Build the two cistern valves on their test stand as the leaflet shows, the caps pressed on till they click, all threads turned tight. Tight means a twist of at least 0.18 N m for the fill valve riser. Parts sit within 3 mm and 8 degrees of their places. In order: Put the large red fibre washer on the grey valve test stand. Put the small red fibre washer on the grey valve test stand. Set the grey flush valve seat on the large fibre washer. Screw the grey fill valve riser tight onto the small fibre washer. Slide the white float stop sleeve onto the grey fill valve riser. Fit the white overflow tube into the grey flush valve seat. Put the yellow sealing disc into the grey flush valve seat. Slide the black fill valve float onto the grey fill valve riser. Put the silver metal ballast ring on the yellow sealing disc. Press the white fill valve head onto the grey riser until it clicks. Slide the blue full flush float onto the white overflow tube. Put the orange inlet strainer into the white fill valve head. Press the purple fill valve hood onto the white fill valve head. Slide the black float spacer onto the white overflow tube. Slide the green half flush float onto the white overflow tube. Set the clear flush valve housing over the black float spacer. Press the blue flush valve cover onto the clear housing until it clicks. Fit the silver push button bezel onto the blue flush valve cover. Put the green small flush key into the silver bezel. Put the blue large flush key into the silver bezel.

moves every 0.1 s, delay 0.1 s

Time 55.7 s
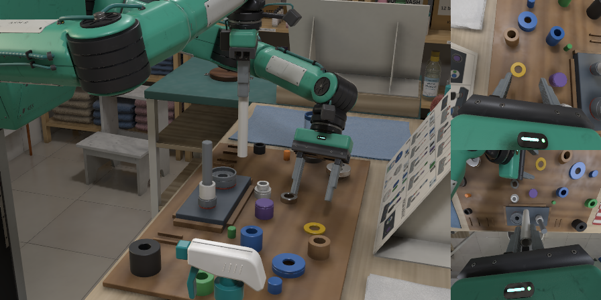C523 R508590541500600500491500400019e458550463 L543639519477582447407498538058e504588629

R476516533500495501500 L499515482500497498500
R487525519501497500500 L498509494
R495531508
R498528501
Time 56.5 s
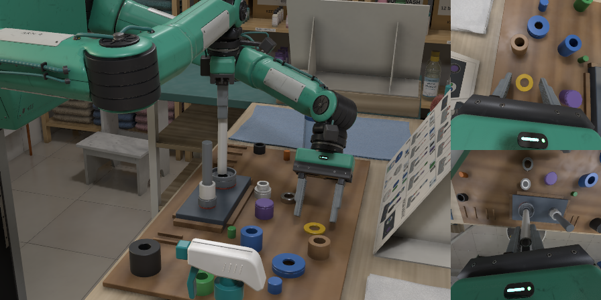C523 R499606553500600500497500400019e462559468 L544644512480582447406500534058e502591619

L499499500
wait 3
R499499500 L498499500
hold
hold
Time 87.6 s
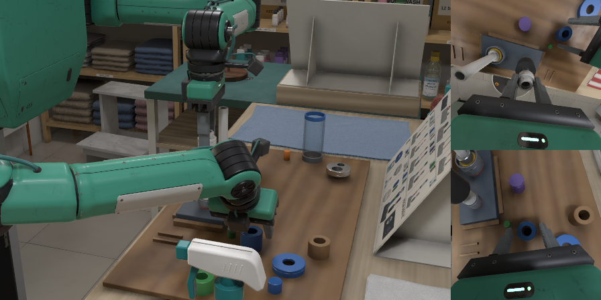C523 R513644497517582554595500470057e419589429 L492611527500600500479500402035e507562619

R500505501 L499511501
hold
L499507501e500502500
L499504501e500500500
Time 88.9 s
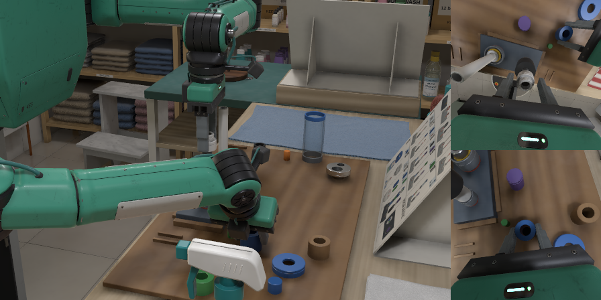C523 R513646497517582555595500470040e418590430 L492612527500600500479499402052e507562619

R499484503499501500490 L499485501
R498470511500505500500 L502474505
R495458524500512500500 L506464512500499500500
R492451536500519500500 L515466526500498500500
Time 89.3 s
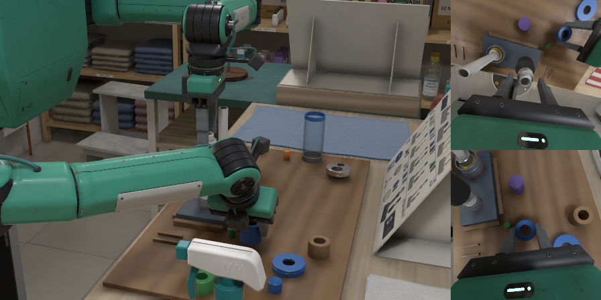C523 R513640498519582554594500467040e418588429 L492606527500600499479499402052e507559620

R491448543500523500500 L524480540500497500500e503492540
R491449546500525500500 L532498550500496500500e501500549
R491451547500526500500e523481508 L534510553500495500500e499507552
R490455547501527500500e531481516 L534518552501495500500e498513550
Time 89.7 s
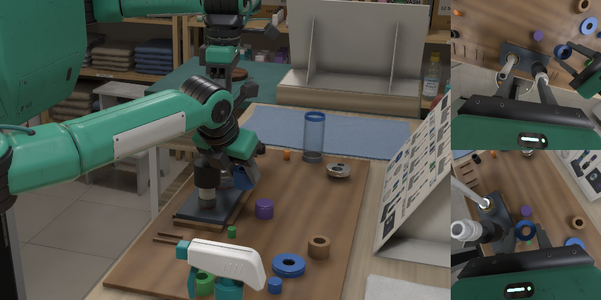C523 R509617517537582543577499436040e424578429 L503599545500600499484499401052e508557641

R489453548501527500500e539477524 L533521550501496500500e495512548
R487458550500528500500e547478532 L531527550501496500500
R487460551500530500500 L530528549500496500500
R488468548500528500500 L531530548500496499500
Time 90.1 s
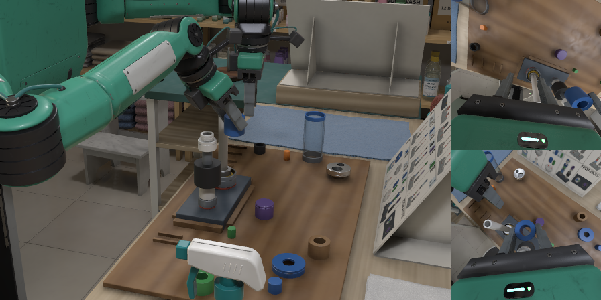C523 R505600534550582529550499414040e437570437 L515607563500600500490500401052e505561656

R489480542500525500500 L530532547500496499500
R491495529500518500500 L529534544500496500500
R494509515501510500500 L528536542500496500500e487512529
R497512503 L525537538500496499500
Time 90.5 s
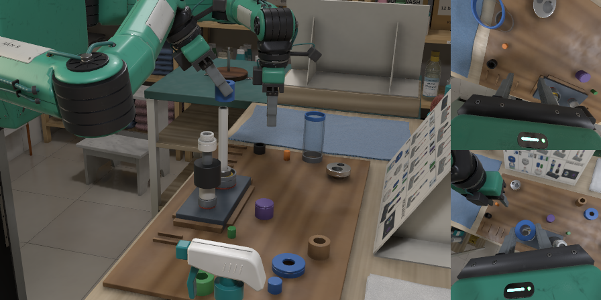C523 R501592552557582509517499402040e455563457 L529621584500600500495500400052e500568672

R498507499 L522536533501497499500
L515533524
L508525513500499500500
L502514504
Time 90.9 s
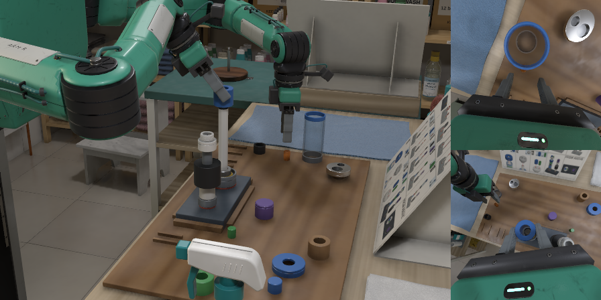C523 R501595553557581508514500401040e456565458 L538636598500600500500500400052e495573680

L499505500
hold
hold
hold
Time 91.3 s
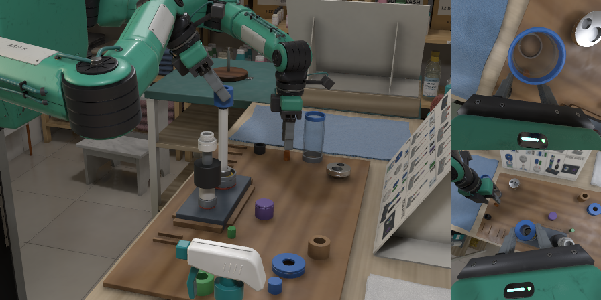C523 R501595553557582509515500401040e456565458 L539641599500600500500500400052e495574681

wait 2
R499500498 L499498499
L498498498
hold
R498499499
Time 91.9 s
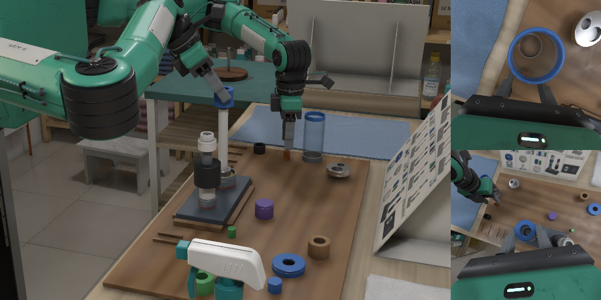C523 R501595553557582509515500401040e455565458 L539640599500600500500500400052e495574681

L499499500
hold
R498500499
R498501498
R498503499
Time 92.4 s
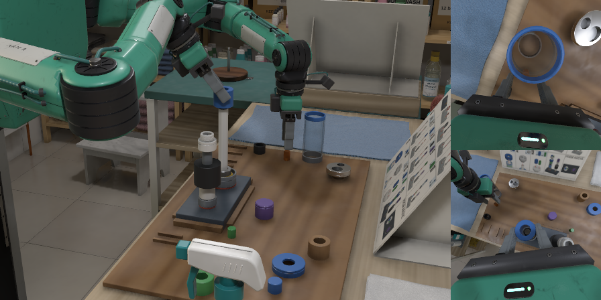C523 R501595553557582509515500401040e455565458 L539640599500600500500500400052e495574681

R498504499
R498504499
R499503499
R499502500
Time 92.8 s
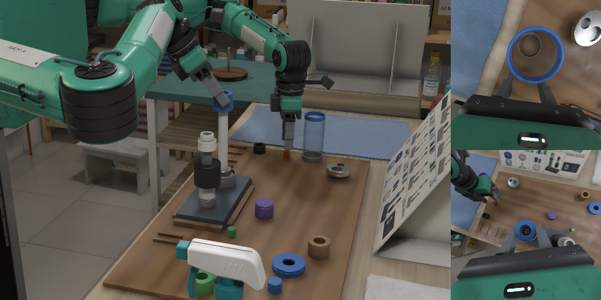C523 R501597552557582509515500401040e455566457 L539640599500600500500500400052e495574681

hold
hold
hold
R498505499 L499506499500500499480
R499514499 L499513499
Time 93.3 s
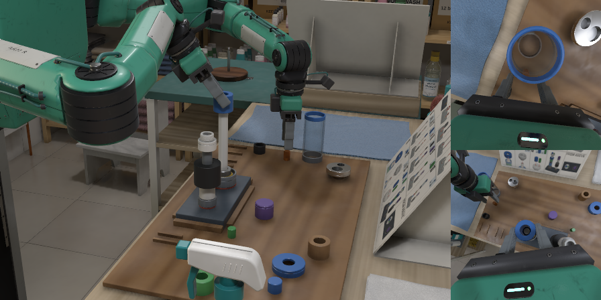C523 R501599553557582508515500401040e455567457 L539641599500600500500500400050e495575681

R499527499 L499516500
R499537499e496520499 L499513500
R498543500500500500500e496522500 L499507499
R498545500
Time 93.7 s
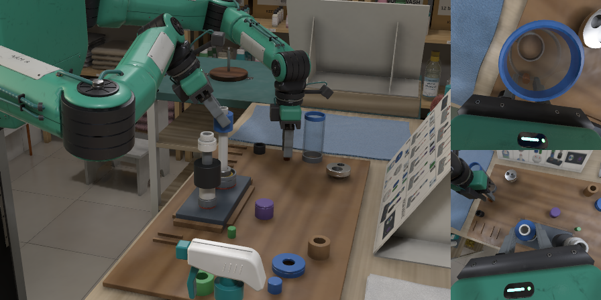C523 R501611552557582508515500401040e454573457 L539647599500600500500500400032e494577680

R498543499
R499537499
R499527499
R498516499
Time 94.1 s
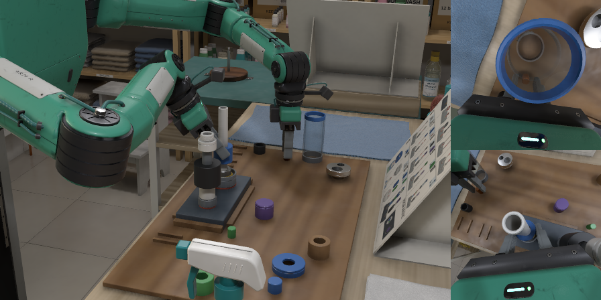C523 R501628552557582508515500401040e452583457 L539647599500600500500500400032e495577680

R498507499
hold
hold
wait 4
R499499500500500500517 L498499500500500500468
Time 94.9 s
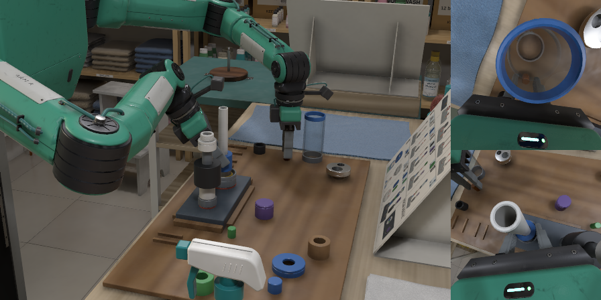C523 R501631552557582508515500401040e451586457 L539647599500600500500500400032e495577680

hold
hold
hold
R499498499 L499499499
R499491499
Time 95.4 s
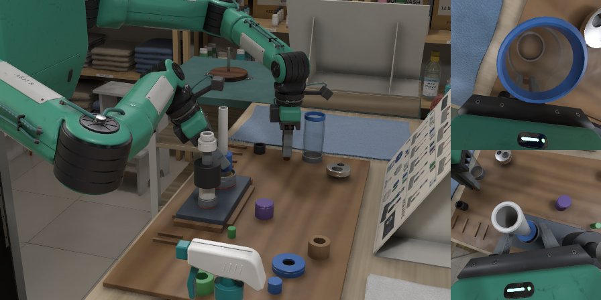C523 R501631552557582508515499401057e451586457 L539647599500600500500500400014e494577680

R498481499e503487499
R499465499e505478499
R499449499e507470501 L499498500
R500439498e506466499 L499492499
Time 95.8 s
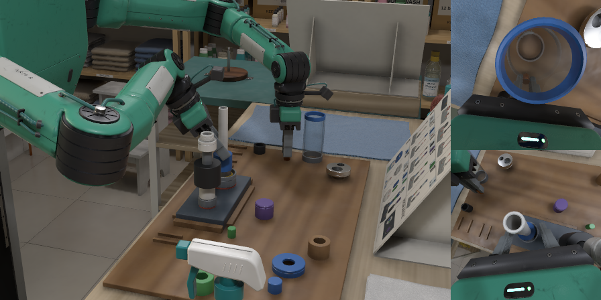C523 R501621552557582508515500401057e453578457 L539647599500600500500500400014e494577680

R501436496500500501500e505464500 L498483498
R505443488499500504500e500467494 L492472489
R511454479499500507500e496473492 L484463477
R520477466499500511500e490484486 L477459466
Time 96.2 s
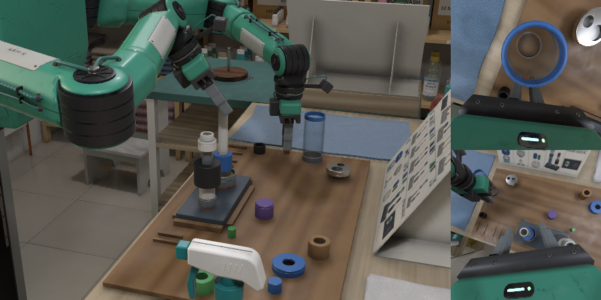C523 R502599550555583508515500401057e454566456 L538641597500600500500500400014e495575680

R526500455498500514500e487497483 L473458460
R529517450498500516500 L471458457
R529527451498500516500 L469462457
R528531453498500515500 L470462457500501500500e514484463
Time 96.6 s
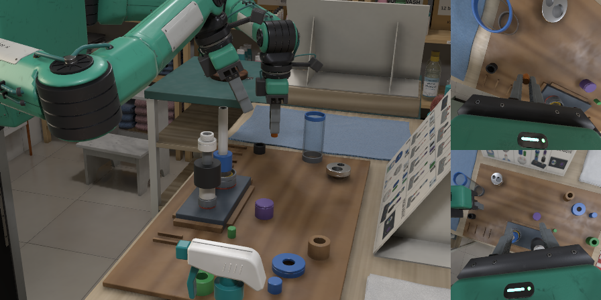C523 R512596534538592506515500401057e449563450 L527624582501600500500500400014e500569671

R526535454497500515500 L469463457e513482460
R526536455497500514500 L468464456e512482458
R525537457497500513500 L468466454
R522539461498500512500 L468469453500501500500
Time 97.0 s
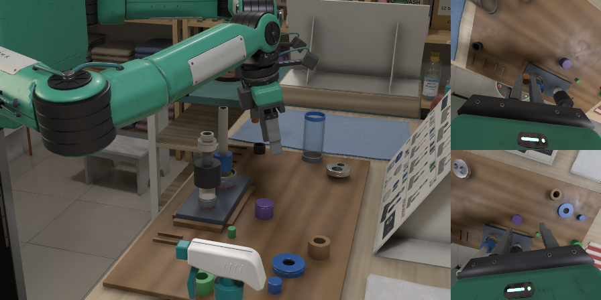C523 R524610514516599503515500401057e449568449 L515608563501600500499500400014e505561655

R520537466498500511500 L468470452
R513530478498500507500 L466474452
R505522490 L465479452500501500500e499486447
R500511498499500500500 L468492457e497492453
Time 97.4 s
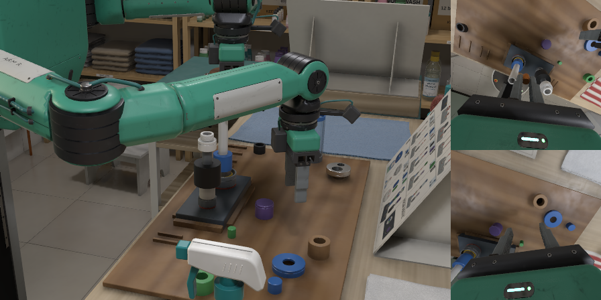C523 R533627500499600500515500401057e452574454 L500595540501600500498500400014e508553629

R499503500 L475506465
L485516480
L494517493
L499512500
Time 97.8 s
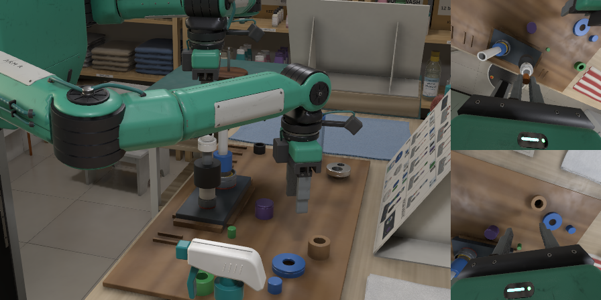C523 R533629499500600500515500401057e452574454 L492597527501600501498501400014e507554618

hold
hold
L498499501
hold
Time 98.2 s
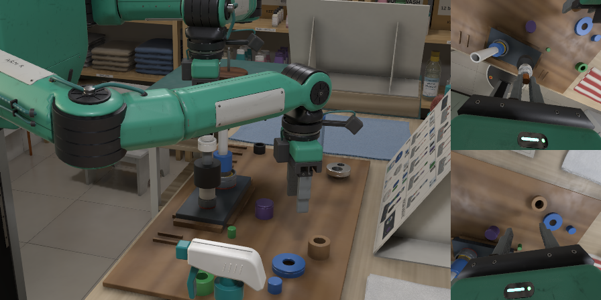C523 R533629499500600500515500401057e452574454 L492600527501600500498500400014e507556618

hold
R499499502 L500500502
L500500503
R499499502
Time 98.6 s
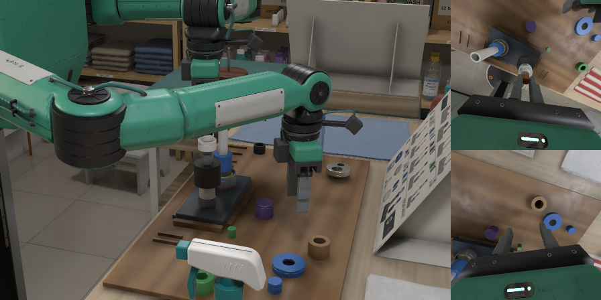C523 R533629499500600500515500401057e452574454 L492601527501600500498500400014e507556618

hold
hold
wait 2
L498501501
L498502501
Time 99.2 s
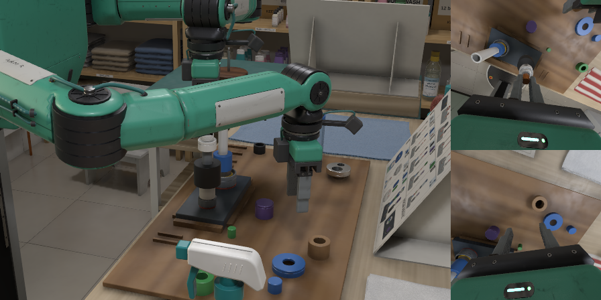C523 R533629500500600500515500401057e452574454 L492601528501600500498500400014e507556619

L499503501
L499504501
L499504501
L499504501
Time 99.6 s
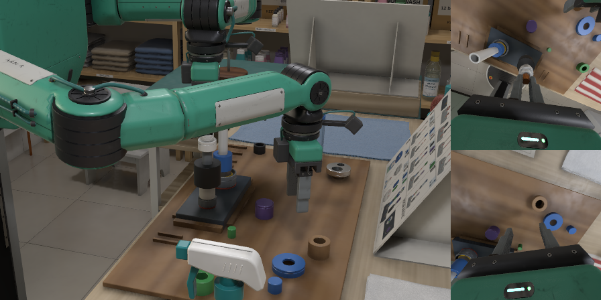C523 R533629500500600500515500401057e452574454 L492602528501600500498500400014e507557619

L499504501
L499504501
L499504501
hold
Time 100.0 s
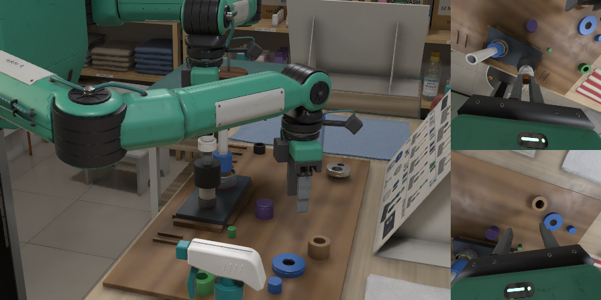C523 R533629500500600500515500401057e452574454 L492604528501600500498500400014e507558619

L499501501
hold
hold
R499499501500500500497 L499499501500500500531
R499498501
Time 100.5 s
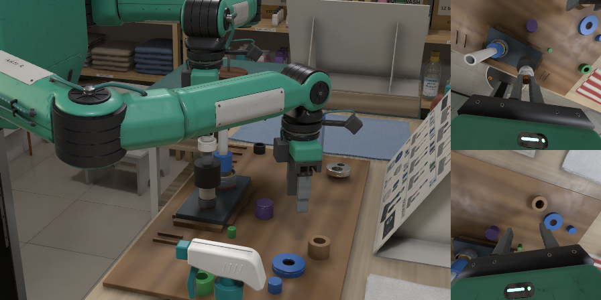C523 R533629500500600500515500401057e452574454 L492605528501600500498500400014e507559619

R498492503 L500498500
R496487508 L499496501
R490488521 L499489501
R483494536 L500481504
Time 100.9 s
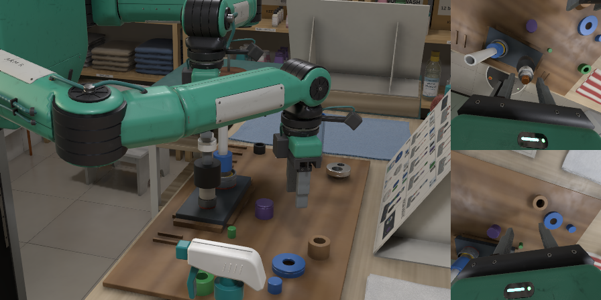C523 R533627501500600500515500401054e452573454 L492605527501600500498500400045e507559619

R479504546 L504477515499503497500
R478515549 L510478530499507494500e502483528
R480524545 L518486547499511491500
R484527535 L523494559499513488500
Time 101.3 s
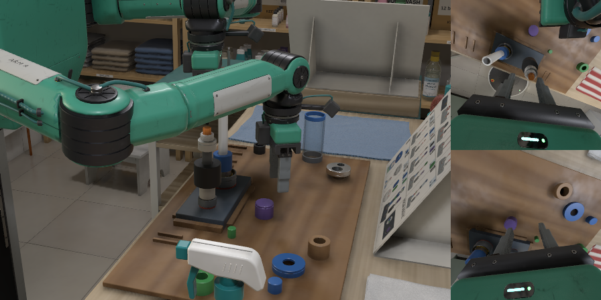C523 R525628517500600500515500401054e454575457 L494597533505600499493500400045e507553625

R491523520 L524503564498514487500
R495517508 L524508563497515487500
R498509501 L523513560496515488500
L523516559496514488500e477514577
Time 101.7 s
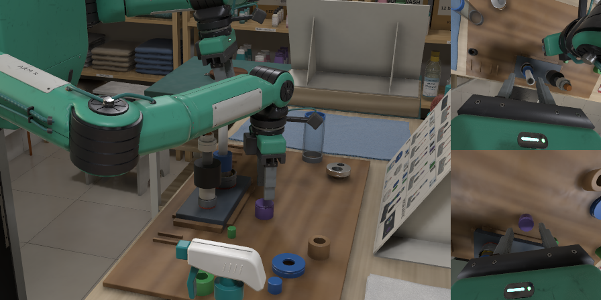C523 R521638527500600500515500401054e455581461 L504597559522597493473500404045e506554653

R499499500 L522520558496514489500e469516578
L521523557495514489500e461516577
L520529554494513490500
L520531551494512490500
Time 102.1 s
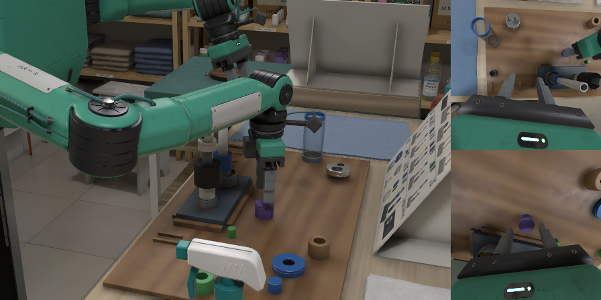C523 R521640527500600500515500401054e455582461 L514606584536592481454500411045e492560687

L517539547495511491500
L515544541495510492500
L511549531496508494500
L507549521497505496500
